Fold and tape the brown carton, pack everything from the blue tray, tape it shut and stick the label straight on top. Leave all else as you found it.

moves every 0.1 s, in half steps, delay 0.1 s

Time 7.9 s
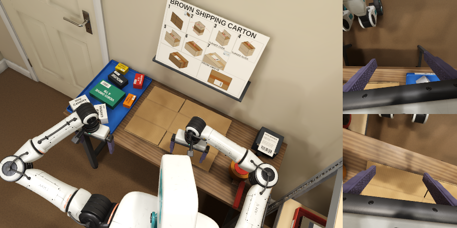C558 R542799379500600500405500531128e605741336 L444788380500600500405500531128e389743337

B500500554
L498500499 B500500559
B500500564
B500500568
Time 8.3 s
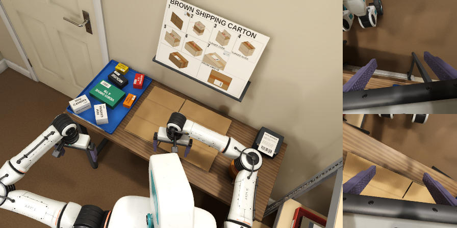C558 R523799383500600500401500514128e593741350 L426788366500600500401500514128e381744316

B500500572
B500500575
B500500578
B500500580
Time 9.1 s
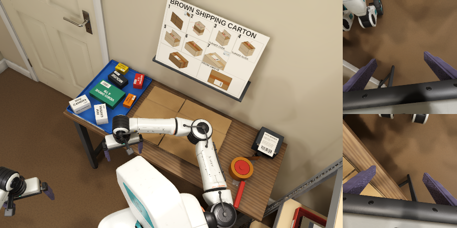C558 R471799375500600500406500466128e549741379 L393788316500600500406500467128e376744251

B500500580
B500500578
B500500576
B500500573
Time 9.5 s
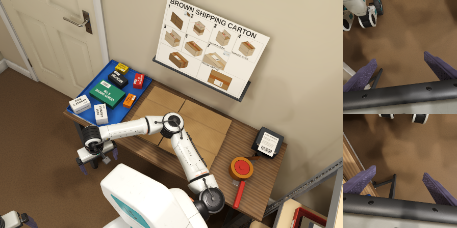C558 R448799362500600500417500444128e522741384 L386788285500600500417500445128e386744218

B500500569
B500500565
B500500561
B500500555
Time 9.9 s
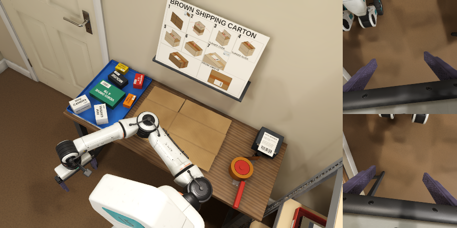C558 R431799347500600500430500428128e498741384 L386788259500600500430500428128e401744192

B500500549
B500500544
L499500502 B500500538
B500500530
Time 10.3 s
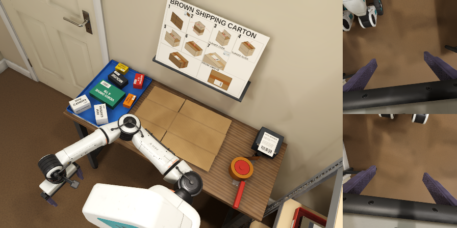C558 R421799334500600500442500419128e481741380 L390788240500600500442500419128e415744175

B500500523
R500500503 B500500517
L500500503 B500500510
B502500503
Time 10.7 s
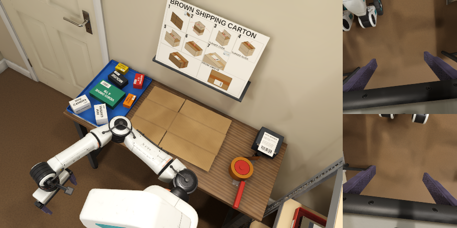C558 R417799328500600500447500415128e473741378 L392788232500600500447500415128e423744168

B509500499
B519500499
B531500500
B542500500
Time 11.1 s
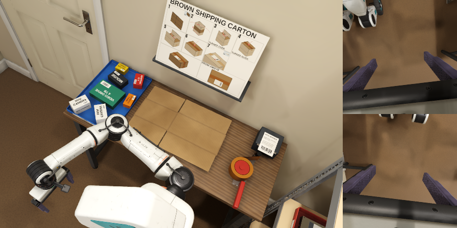C558 R412799331500600500447500415128e469741380 L388788235500600500447500415128e419743170

B550500500
B556500499
B561500499
B564500499
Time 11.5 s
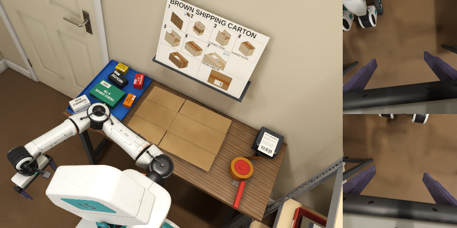C558 R393799343500600500447500415128e451741391 L368788248500600500447500415128e401743181

B564500499
B562500499
B558500500
B552500500
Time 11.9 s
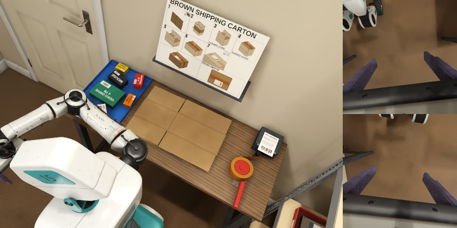C558 R369799358500600500447500415128e427741406 L344788263500600500447500415128e377743197

B545500499
B536500499
B525500500
B513500500
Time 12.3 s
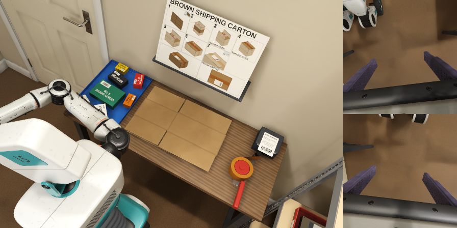C558 R353799369500600500447500415128e410741417 L328788273500600499447500415128e359743208

B504500499
B500500495
B501500489
B503500483
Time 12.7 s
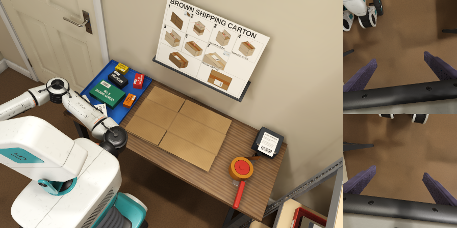C558 R352799370500600500446500416128e408741419 L326788275500600500446500416128e356743210

B504500477
R502500501 B505500470
B506500464
L499500502 B506500459
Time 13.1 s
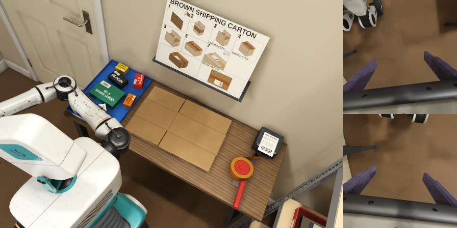C558 R355799379500600500439500420128e414741422 L322788286500600500439500421128e348743217

B507499455
B508499450
R500500503 B508500444
B509500439
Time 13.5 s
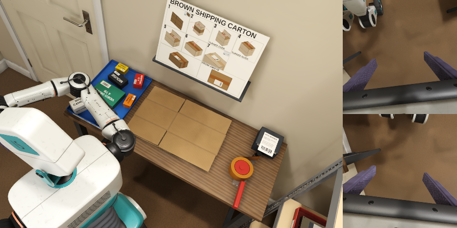C558 R363799394500600500428500430128e427741428 L316788307500600499428500430128e333743234

L500500500 B510499436
L500500503 B510499432
B510499429
B511499426
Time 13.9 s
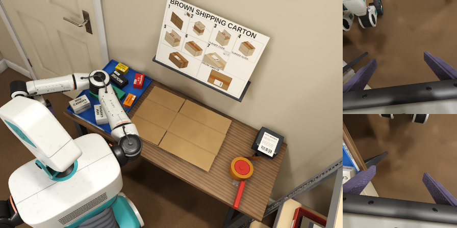C558 R378799412500600500416500446128e447741432 L314788337500600499416500446128e316743261

B512499423
B512500420
B512500419
R501500498 B512499418
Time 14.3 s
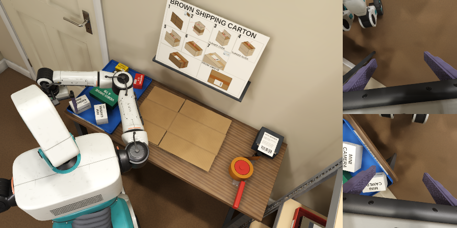C558 R399799429500600500405500468128e471741432 L319788371500600499405500468128e303743297

B512499417
B512499417
B512499417
B513499417
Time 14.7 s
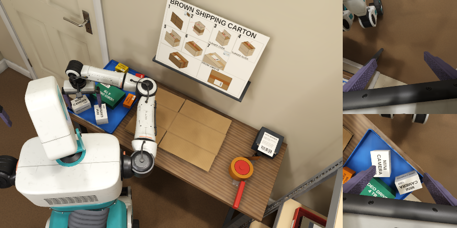C558 R426799440500600500400500493128e496741425 L334788405500600499400500493128e299743337

B513499418
B512499420
B511499421
B511499423
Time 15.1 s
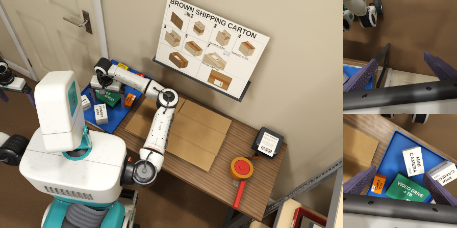C558 R454799445500600500402500518128e518741413 L356788434499600500402500519128e305743378

B511499427
B511499430
B510500433
B509500437
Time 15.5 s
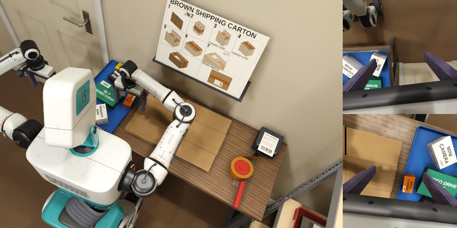C558 R479799443500600500408500540128e535741397 L381788454499600500408499540128e320743411

B508499442
B508499446
R500500500 B508500451
B507500456
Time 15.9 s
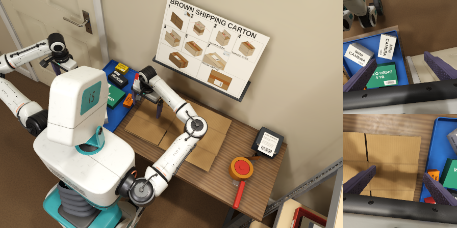C558 R498799438500600500417500555128e545741382 L404788466499600500417499556128e336743435

R499500502 L497500500 B506500461
B505500467
B504500473
B503500479
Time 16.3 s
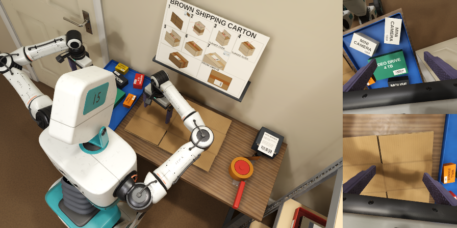C558 R510799433500600500424500565128e551741371 L419788471499600500424499565128e350743450

B502500485
R497500500 L498500499 B501500491
hold
hold
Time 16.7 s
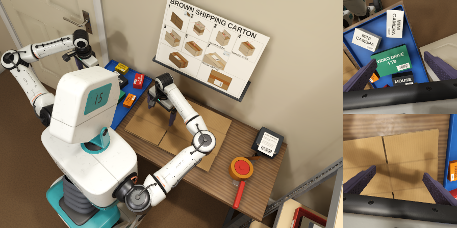C558 R514799431500600500426500568128e552741367 L425788473499600500426499568128e355743455

hold
hold
B500500502
B500500511
B500500524
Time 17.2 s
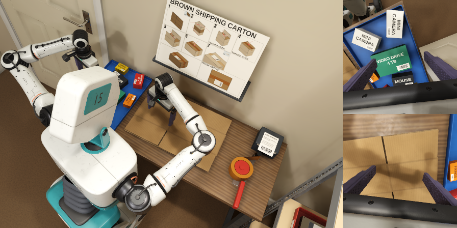C558 R513799431500600500426500567128e552741367 L424788472500600500426500568128e355743454

L497500500 B500500530
B500500521
L503500500
L503500500
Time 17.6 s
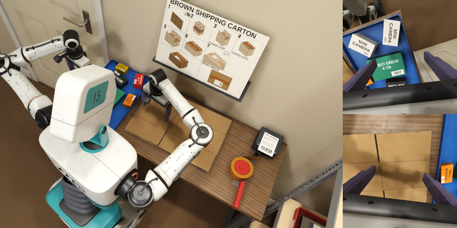C558 R507799436500600500421500562128e550741375 L415788471500600500422500562128e347744448

hold
hold
L500500500
hold
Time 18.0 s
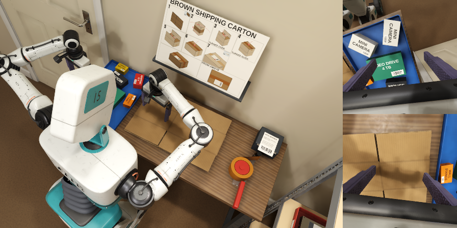C558 R507799436500600500422500562128e550741375 L415788471500600500422500562128e348744448

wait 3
L503500503501502498500
L508502509504504498500
L514504514508506496500
L520504519512510494500
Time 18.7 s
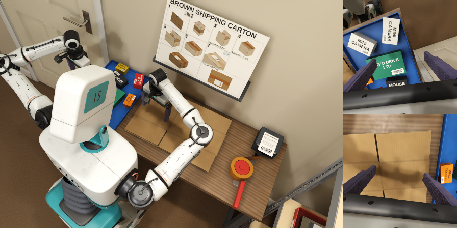C558 R507799436500600500422500562128e550741375 L417788472501600502423499564128e348743448

L528504526515514494500
L534504531518518494500
L541502536522522492500
L547500541526524490500
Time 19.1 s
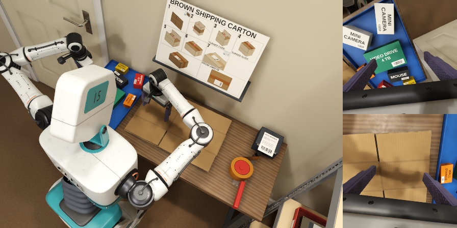C558 R507799436500600500422500562128e550741375 L424789478506599514431494572128e349742449

L556496543532530490500
L563490543534536489500e506488502
L570484541536540491500e506484502
L579480536539544490500e509486505
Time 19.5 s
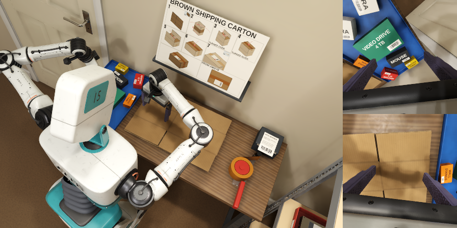C558 R507799436500600500422500562128e550741375 L436788487519592534450480584128e351739450

L588476528543550491500e512490507
L597468517548558492500e512490507
L606462503550564492500e511490506
L611458484553568492500e511490506
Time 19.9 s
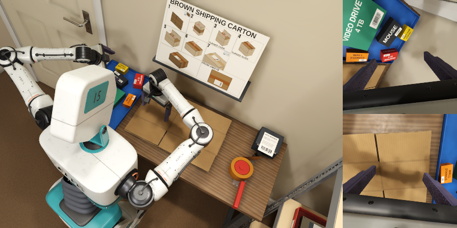C558 R507799436500600500422500562128e550741375 L457782492541576550483453587128e354736452

L614454461555572493500e512490507
L609448445559574491500e511496506
L590436449558562483500
L557422471551542475500
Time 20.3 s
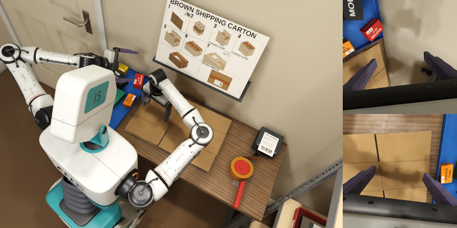C558 R507799436500600500422500562128e550741375 L481771484572552547520421557128e357732453

L529412490547528471500
L512410494545522470500
L500414490546518473500
L490418484547516474500
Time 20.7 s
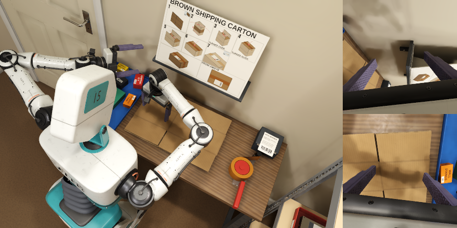C558 R507799436500600500422500562128e550741375 L487753480589518542510403521128e352741452

L482426480549514478500
L474434481549508484500
L477436471553510486500
L504440429558528495500
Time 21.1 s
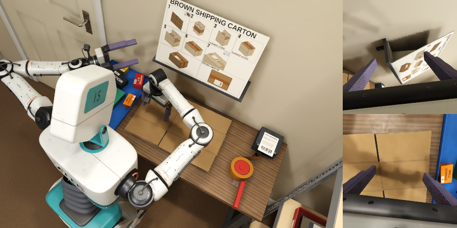C558 R507799436500600500422500562128e551741375 L482737476593490535495401484128e346751447

L535460381558548508500
L545486356555556519500
L532512353552558524500
L513530361553558527500
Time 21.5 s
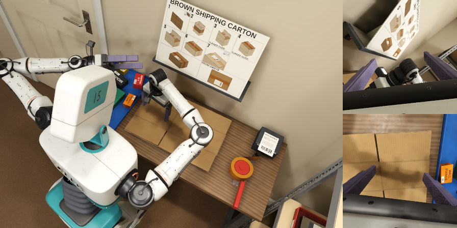C558 R507799436500600500422500562128e550741375 L489731450599490495489416446128e347749448

L497548377550556530500
L483564394549552532500
L470574416548548533500
L459580443546542535500e527468514
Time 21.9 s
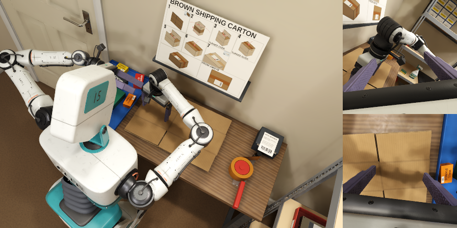C558 R507799436500600500422500562128e550741375 L487743424588522458479439424128e353740452

L451582465548538536500e527472514
L445580486545536537500e528470513
L441574503542532537500e527472511
L439564518542526537500e525474510
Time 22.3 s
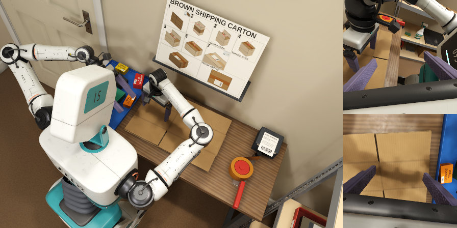C558 R507799436500600500422500562128e550741375 L476760418564559451469461413128e358734455

L439556528541524536500e526474509
L441546535538520533500e525478507
L445534543536516532500e525478507
L448524545533514532500e525478507
